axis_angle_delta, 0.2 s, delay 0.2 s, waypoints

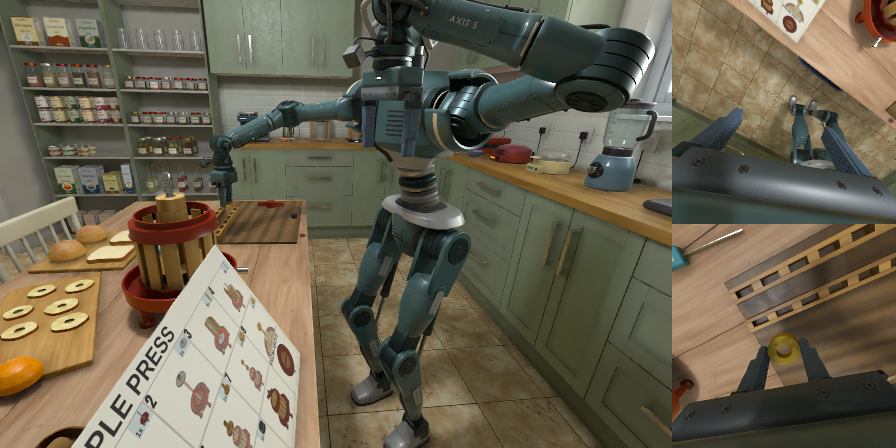R 516 -408 136, 1 0 -100, -55 -83 -1, 42. L 329 306 420, 0 0 -100, 0 -100 0, 110. Base. Camera 669 789 490, -42 -83 -35, -90 45 2

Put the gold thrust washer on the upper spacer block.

right position: 1.2 0.0 6.7; rotation: -0.03 0.47 0.88 0.4; gripper: 3.2
left position: 0.0 0.0 0.0
base: 0.0 0.0 0.0
